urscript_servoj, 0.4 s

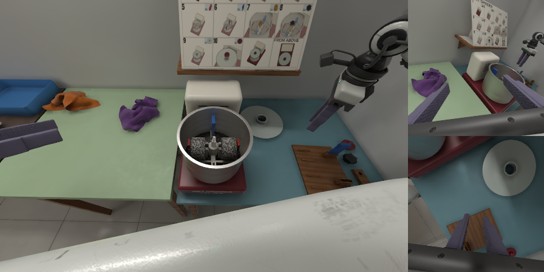R joints 91 84 -88 109 -89 93 -18, 382 -436 218, 0 1 -100, 69 -72 -1, 33. L joints -19 49 43 125 -65 73 -16, 388 276 346, 51 -79 -34, -66 -62 42, 128. Torso joints 376. Base. Camera 141 -14 594, 56 -11 -82, -19 -98 0
servoj([1.5842, 1.4625, -1.5319, 1.9033, -1.5447, 1.6209, -0.3199]) # right
rq_move(190) # right
servoj([-0.3268, 0.8590, 0.7436, 2.1862, -1.1416, 1.2755, -0.2794]) # left
rq_move(0) # left
set_torso([0.376])
set_base([0.000, 0.000, 0.0000])

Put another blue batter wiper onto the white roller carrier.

servoj([1.4833, 1.6332, -1.5490, 1.7073, -1.5749, 1.5057, -1.0372]) # right
rq_move(182) # right
set_base([0.000, 0.000, -0.0004])
